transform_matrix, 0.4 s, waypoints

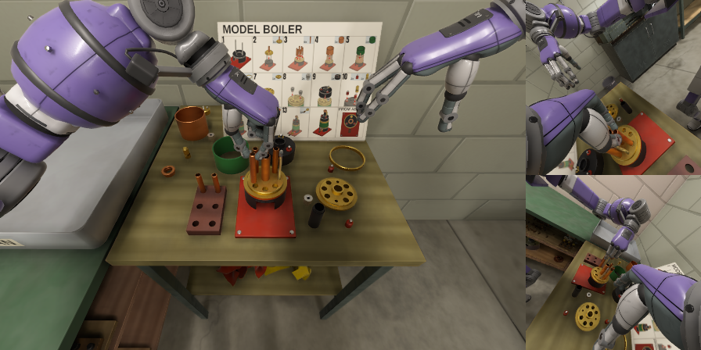R 472 -216 223, 0 0 -100, 26 96 0, 96, tips 15 -12 123, 21 106 124, 4 106 125, -13 107 122. L 468 16 157, 0 1 -100, 18 98 0, 2, tips 15 -34 124, 16 -57 125, 7 -45 64, -10 -43 56. Base. Head 0 48. Camera 186 0 412, 67 0 -74, 0 -100 0
right matrix: -0.965 0.263 -0.003 0.472 0.263 0.965 -0.001 -0.216 0.002 -0.001 -1.000 0.223; gripper: 0.096; thumb: 0.015 -0.012 0.123; index: 0.021 0.106 0.124; middle: 0.004 0.106 0.125; ring: -0.013 0.107 0.122
left matrix: -0.984 0.178 -0.003 0.468 0.178 0.984 0.006 0.016 0.004 0.005 -1.000 0.157; gripper: 0.002; thumb: 0.015 -0.034 0.124; index: 0.016 -0.057 0.125; middle: 0.007 -0.045 0.064; ring: -0.010 -0.043 0.056
base: 0.000 0.000 0.000
head: -0.001 0.838

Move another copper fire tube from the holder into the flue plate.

right matrix: -0.965 0.263 -0.003 0.472 0.263 0.965 0.000 -0.216 0.002 -0.001 -1.000 0.223
left matrix: -0.984 0.178 0.000 0.468 0.178 0.984 0.003 0.015 0.001 0.002 -1.000 0.149; gripper: 0.000; thumb: 0.016 -0.041 0.122; index: 0.017 -0.050 0.123; middle: 0.007 -0.045 0.063
